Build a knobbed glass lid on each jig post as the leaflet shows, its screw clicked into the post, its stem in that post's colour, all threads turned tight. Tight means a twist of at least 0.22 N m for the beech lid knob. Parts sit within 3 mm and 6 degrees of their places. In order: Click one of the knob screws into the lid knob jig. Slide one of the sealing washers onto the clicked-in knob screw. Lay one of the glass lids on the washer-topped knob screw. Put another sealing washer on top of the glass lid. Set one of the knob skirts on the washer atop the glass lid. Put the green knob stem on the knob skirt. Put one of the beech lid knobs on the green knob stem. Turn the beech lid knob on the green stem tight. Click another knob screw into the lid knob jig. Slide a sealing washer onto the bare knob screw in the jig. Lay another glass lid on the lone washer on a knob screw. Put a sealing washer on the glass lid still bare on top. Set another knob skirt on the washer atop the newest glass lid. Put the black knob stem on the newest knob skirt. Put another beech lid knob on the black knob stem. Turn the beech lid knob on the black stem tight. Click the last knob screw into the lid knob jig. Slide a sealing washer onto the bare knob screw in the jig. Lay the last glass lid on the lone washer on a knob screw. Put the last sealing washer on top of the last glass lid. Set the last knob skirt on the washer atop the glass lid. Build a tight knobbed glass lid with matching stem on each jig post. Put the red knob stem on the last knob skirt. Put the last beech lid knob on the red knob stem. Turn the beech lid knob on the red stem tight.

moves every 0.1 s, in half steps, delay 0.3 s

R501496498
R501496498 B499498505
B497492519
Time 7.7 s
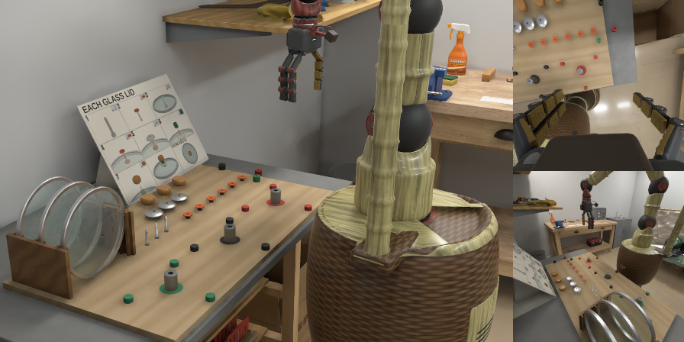C522 R531620684500600499559501581132e563498599

B495485536
B493478552
B492473562
B491472566
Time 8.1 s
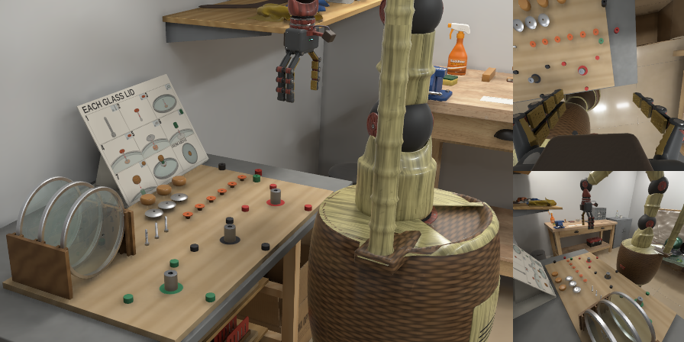C522 R529620683500600499556501583132e564498600

B492473564
B493476556
B494482542
B496490524
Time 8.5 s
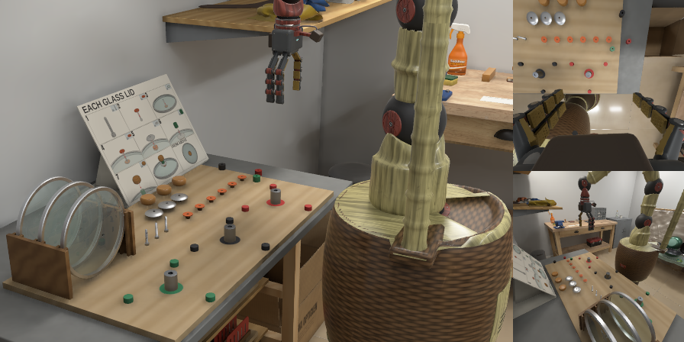C522 R519620680500600499540501592132e567498603

hold
hold
hold
hold
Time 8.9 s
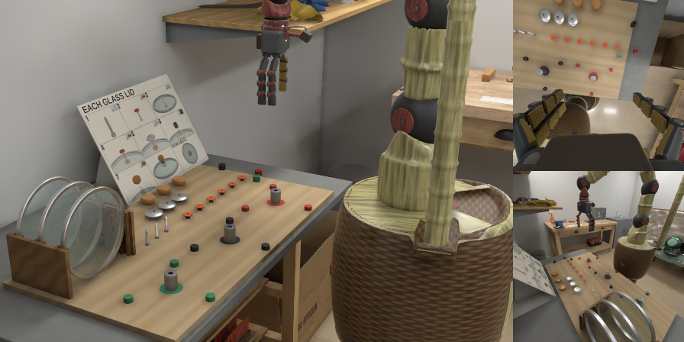C522 R513620677500600499530501595132e569498606

hold
hold
hold
hold
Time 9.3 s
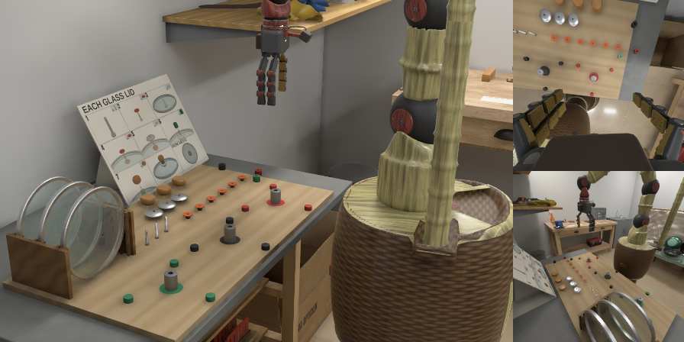C522 R513620677500600499531501595132e569498607

R488504485500500500460
R472512472500502500460
R455524455500504500460
R440532444500504500500
R429538433499504502460
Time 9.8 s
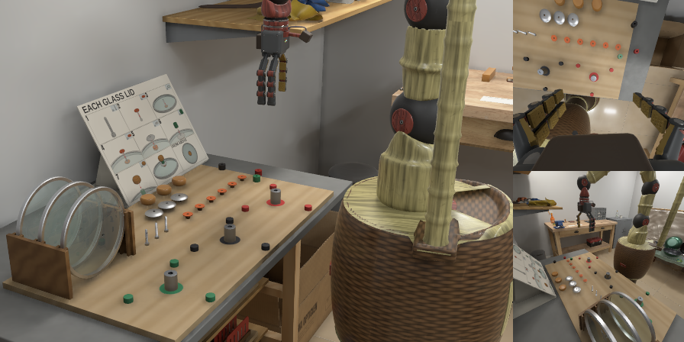C522 R512620677500600499531501595132e569498606

R426540430499504502460
R424540429499504502460
R424540429499504502460
R424542429499504502460
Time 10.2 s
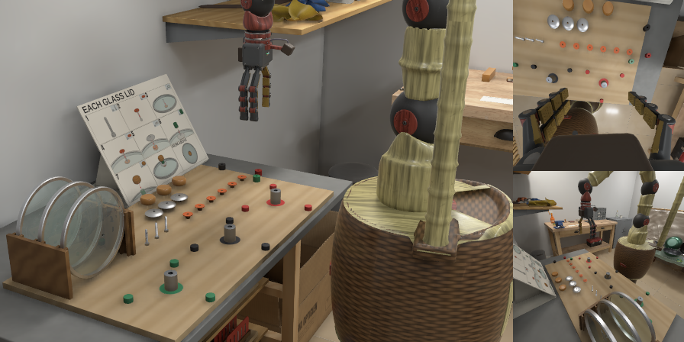C522 R500627666501600499534500594114e563500607

R426544430499504502460
R425544432499504504460
R425542432499504504460
R426544430499506504463
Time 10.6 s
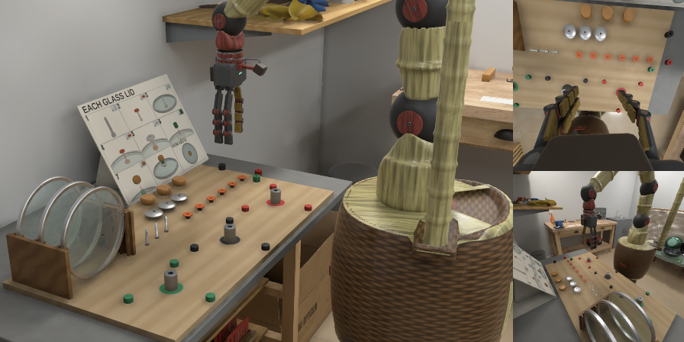C522 R483636651502600500537500593077e553503606

R425544432
R425546432497504501500
R425546432497504501500
R426550434499506502500
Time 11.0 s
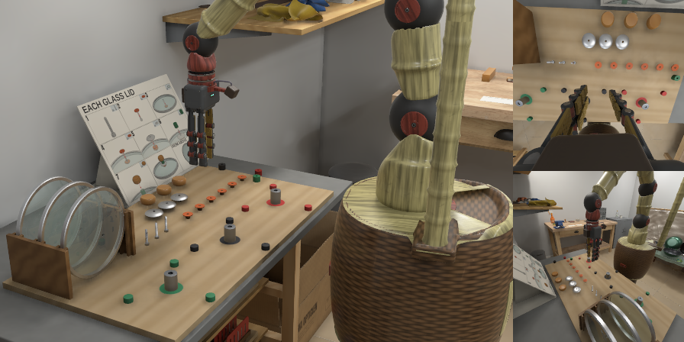C522 R465647635501600500541500591036e537510604

R428550435499506504500
R433550439499504504500
R439548445499504504500
R450544456
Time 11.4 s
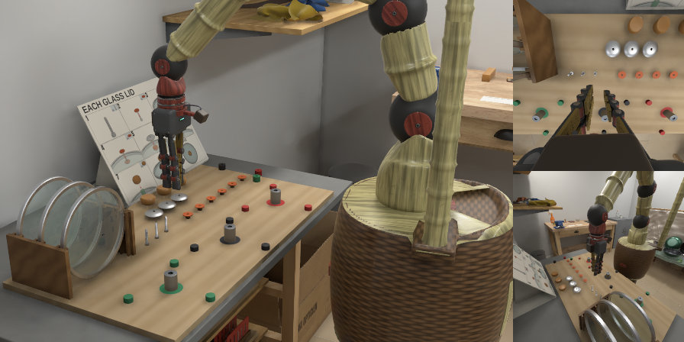C522 R451657623502600500543499590022e526517602

R463538467499502502500
R479530482
R492522493
R500510500
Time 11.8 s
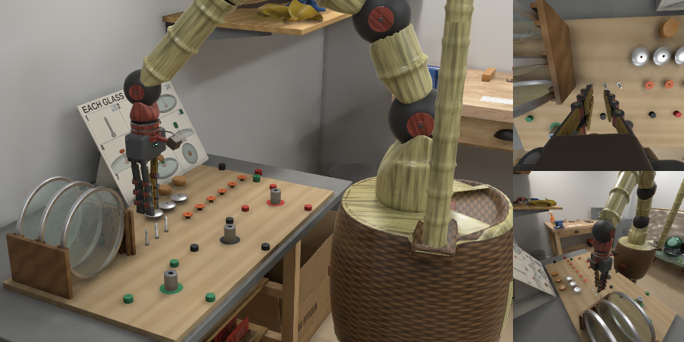C522 R437669610501600500546500589022e512527597

hold
hold
hold
hold
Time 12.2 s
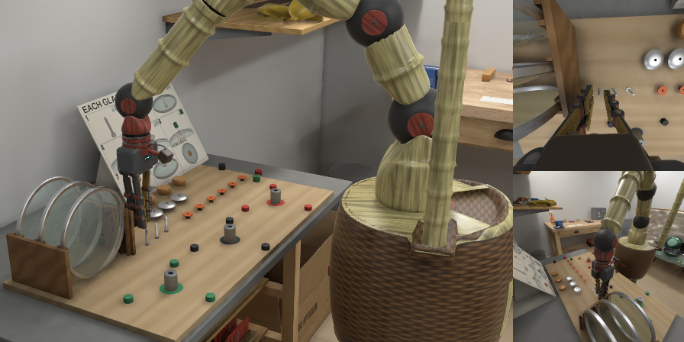C522 R435673608501600500546500589022e510530597

hold
R504494501
hold
hold
hold
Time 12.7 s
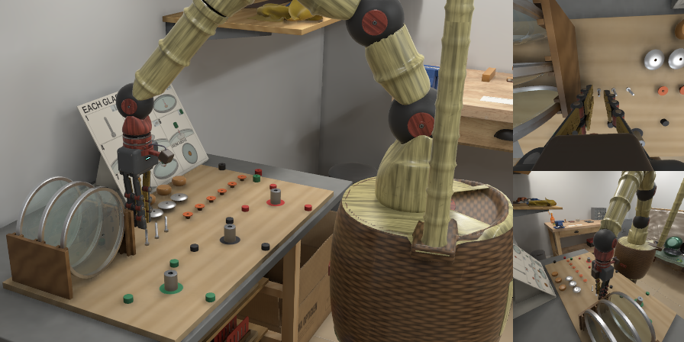C522 R435673608501600500546500589022e510530597

R504510501
R506524500500502500500
R508536501
R506536502
R504530501
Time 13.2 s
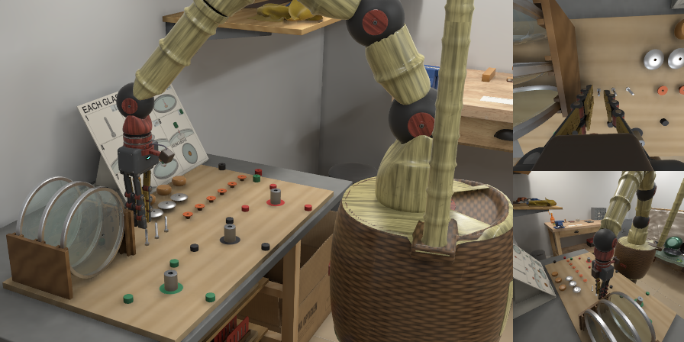C522 R435674608500600500546500589022e509531597

R504518501
R502506501
hold
R502496501
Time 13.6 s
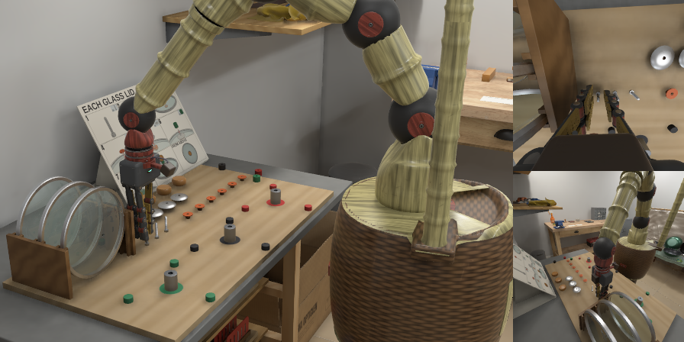C522 R436681608501600500547500588022e506534598

R502496501500500500478
hold
hold
hold
hold
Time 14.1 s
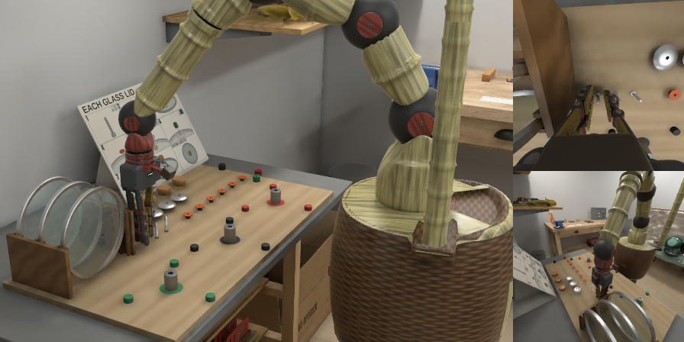C522 R436683608501600500547500588022e506535598

hold
hold
hold
hold
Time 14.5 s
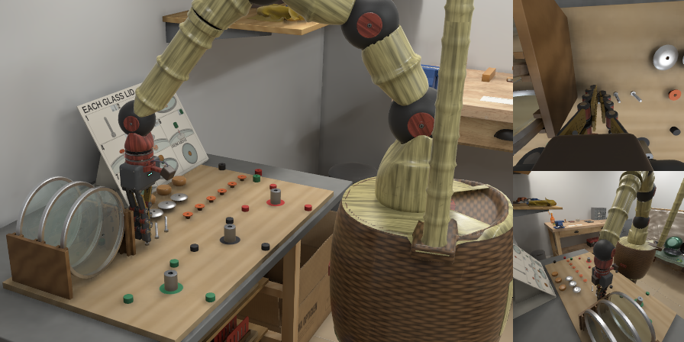C522 R436683608501600500547500588005e506535598

hold
R504480501
R504458501
R503430497
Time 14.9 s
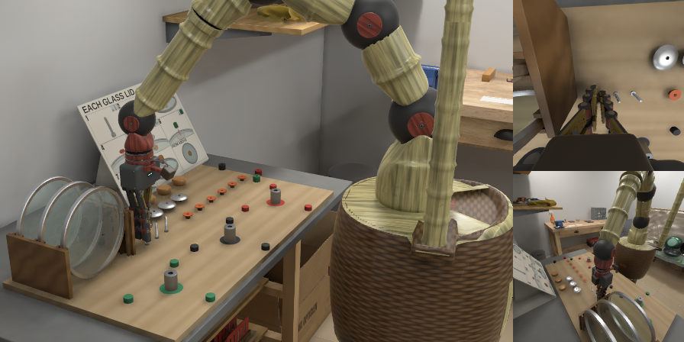C522 R436683608501600500547500588004e506535598

R508412490
R511400481
R516400468
R523408451
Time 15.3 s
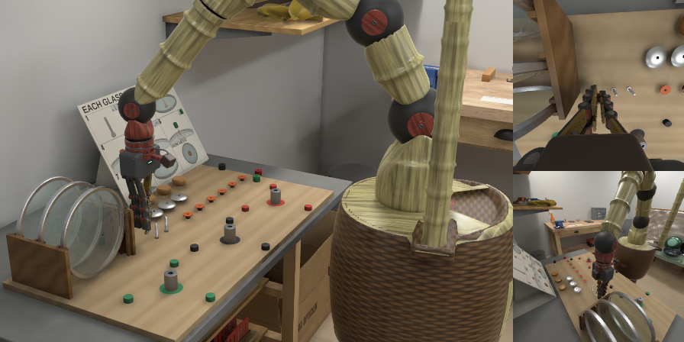C522 R436673608500600500547500588004e510530597

R528420436
R536444420
R540466408
R543492403
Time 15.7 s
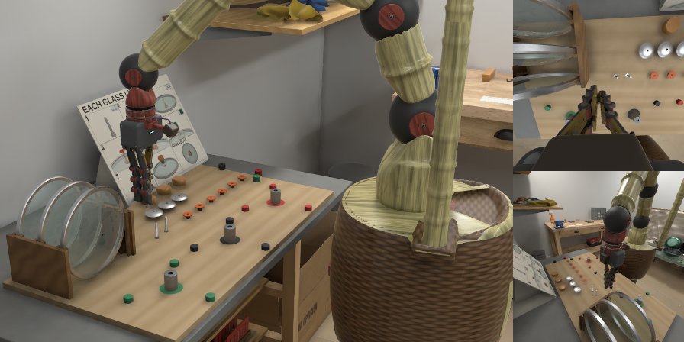C522 R440652598500600500547500588004e523517591

R543514403
R540536408
R538550416
R532562431
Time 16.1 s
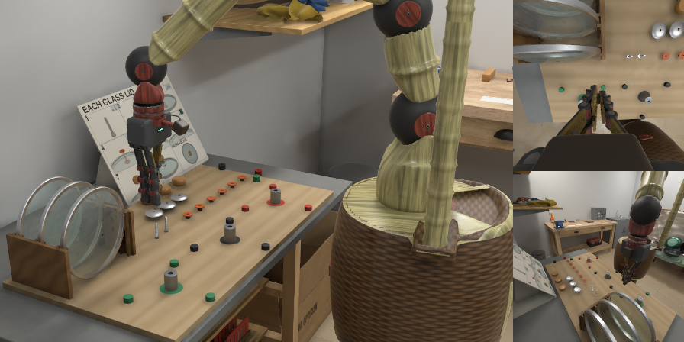C522 R447648580500600501547499588004e529513584

R527570446
R517566466
R511556483
R507540494497500501500
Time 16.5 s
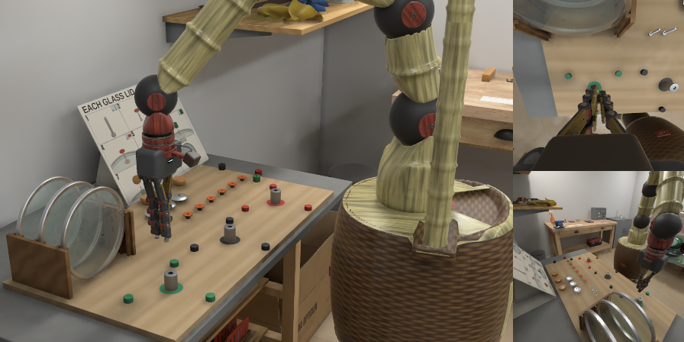C522 R454660564501600501547499588004e528515576

R504526500
R504512501
hold
hold
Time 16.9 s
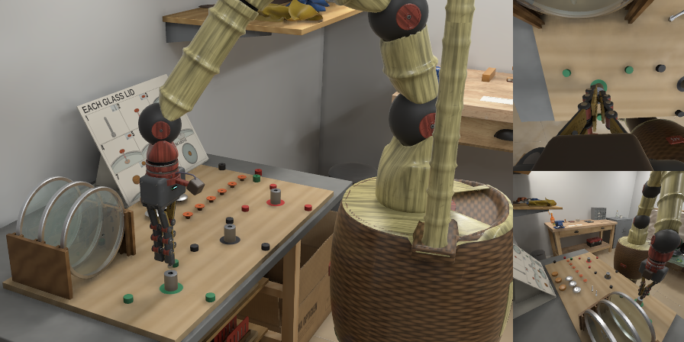C522 R456671560501600500547500588004e522520573

R502502501
R501506503
R501510503
R502506501
R502504501
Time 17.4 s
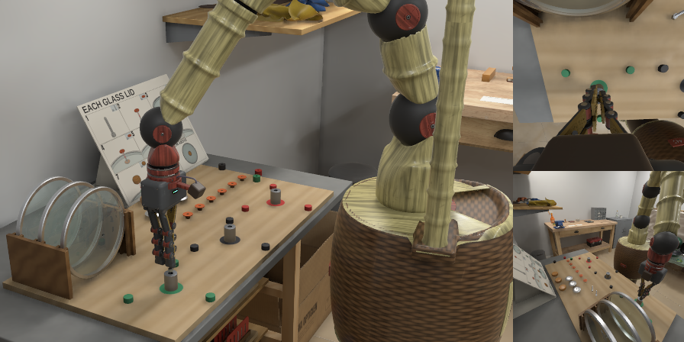C522 R456673560501600500547500588004e521522573

hold
hold
R504502501
R504504501
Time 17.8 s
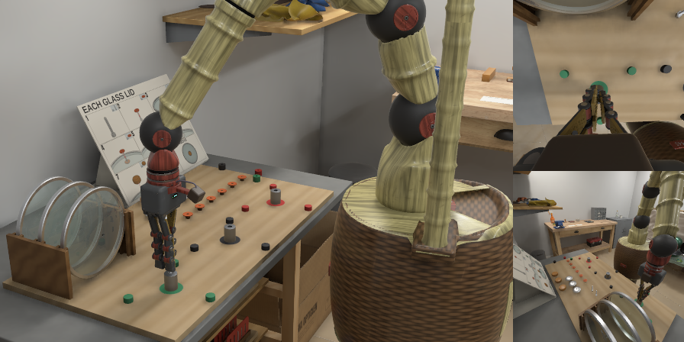C522 R456675560501600500547500588004e520523573

R504508501
R504510501
R504510501
R502510501
hold
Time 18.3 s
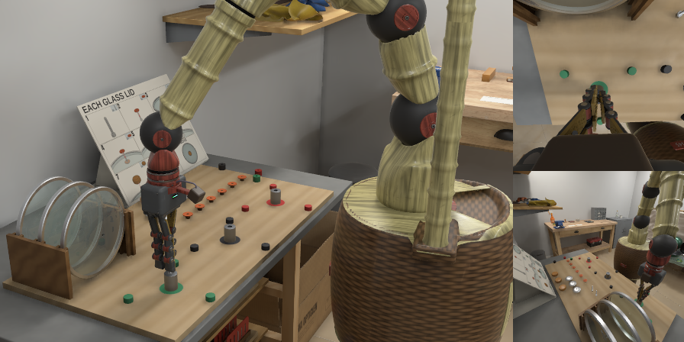C522 R456675560501600499547500588004e520523573

hold
R504500501
R504494501
R504492501
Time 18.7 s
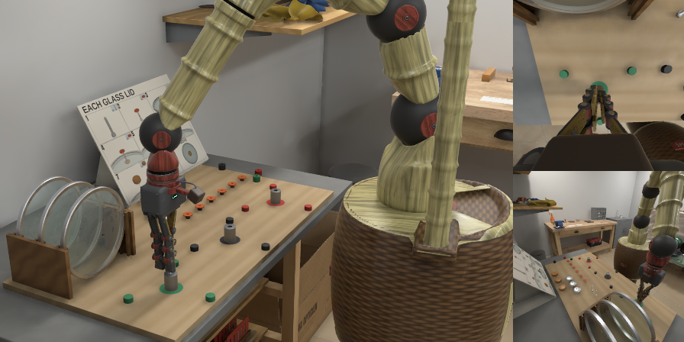C522 R456675560501600499547500588004e519523573

hold
hold
R502492501500500500512
hold
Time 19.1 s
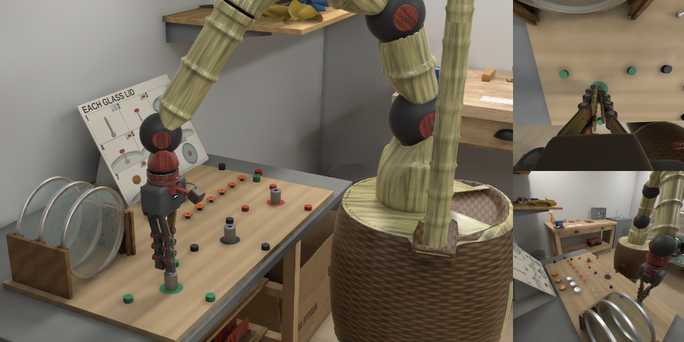C522 R456675560501600500547500588004e520523573

hold
hold
hold
hold
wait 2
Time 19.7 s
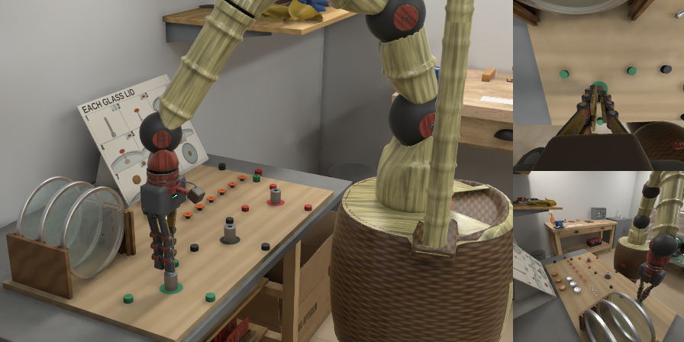C522 R456674560501600500547500588014e520523573

hold
hold
R504478501
R503458503
R503432510
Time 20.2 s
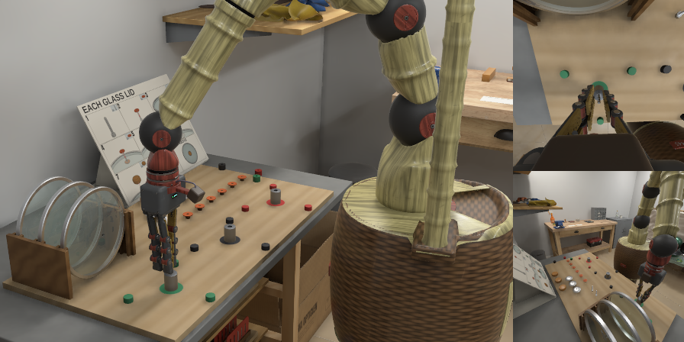C522 R456675560501600500547500588018e520523573

R505418521500500500520
R504410542
R505418562
R504438582
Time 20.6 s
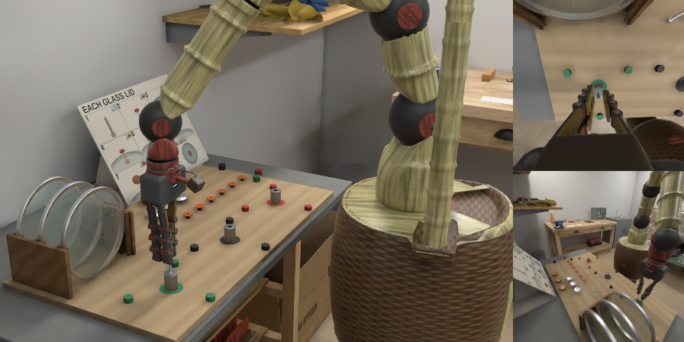C522 R456667561501600500547500588018e524519574

R504460598
R505482606
R505500608
R507514607
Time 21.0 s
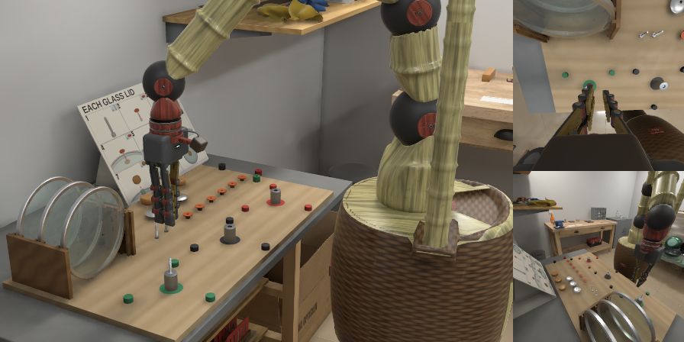C522 R456650575500600499547501588021e535510583

R505522606
R506530605
R507536603
R505540600
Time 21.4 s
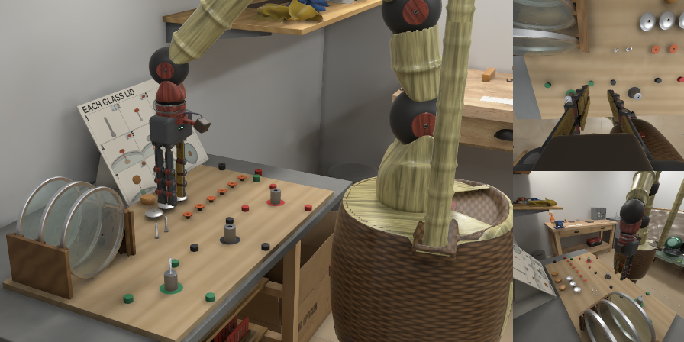C522 R456650594501600498547501588038e534510589

R505546600
R506550598
R506554594
R505554585
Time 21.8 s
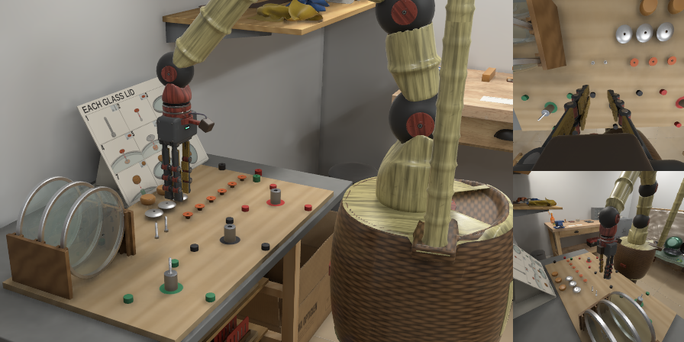C522 R457658615501600498547501588038e530514599

R504552576
R505548562
R504542546
R504534525
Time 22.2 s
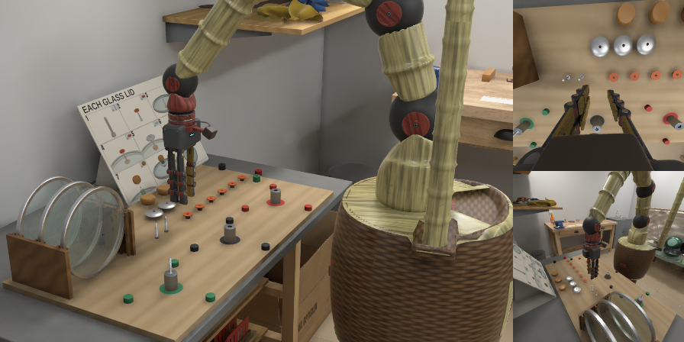C522 R458670637501600498547501588038e522524612

R503524510
R502512501
hold
hold
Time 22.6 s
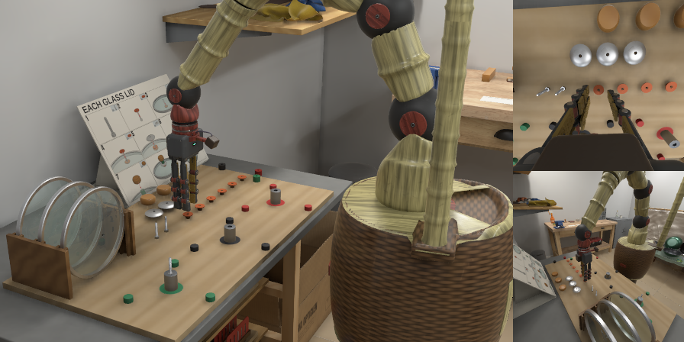C522 R458678645501600499547501588038e520528617

hold
hold
hold
hold
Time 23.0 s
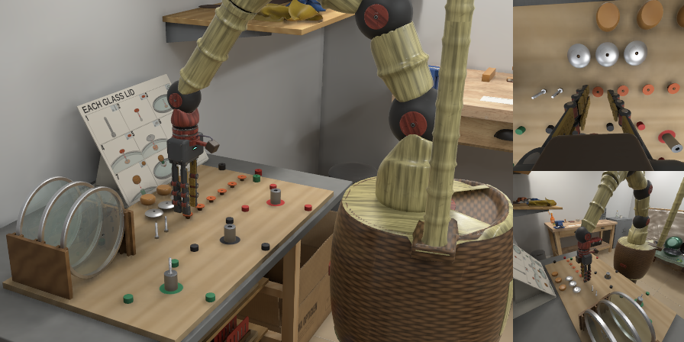C522 R458680645501600499547500588038e519529617

hold
R503506499
R501516498
R501520498
R500514500
R502504501
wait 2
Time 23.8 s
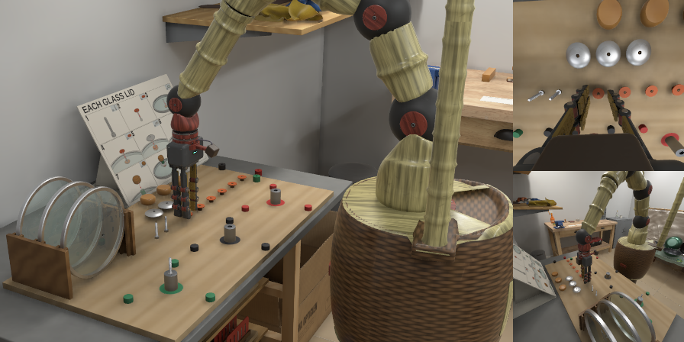C522 R458684645501600499547500588038e517532618

R502498501500500500481
hold
hold
hold
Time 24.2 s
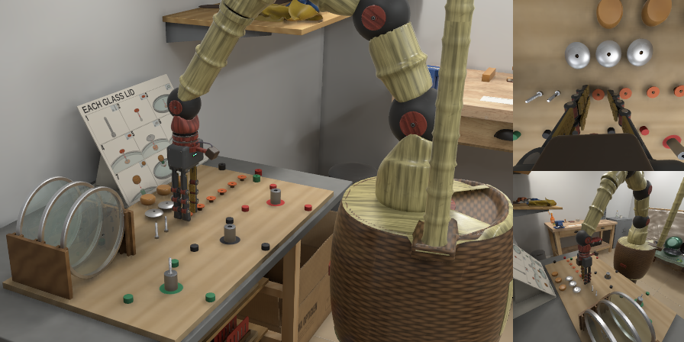C522 R458684645501600499547500588038e517532618

hold
hold
hold
hold
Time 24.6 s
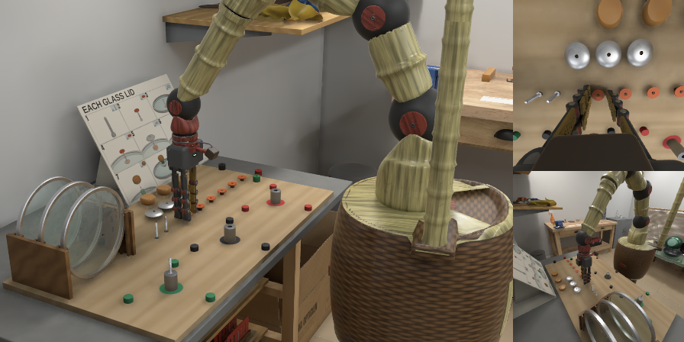C522 R458684645501600499547500588030e517532618

R503496499500500500494
hold
hold
R502498501
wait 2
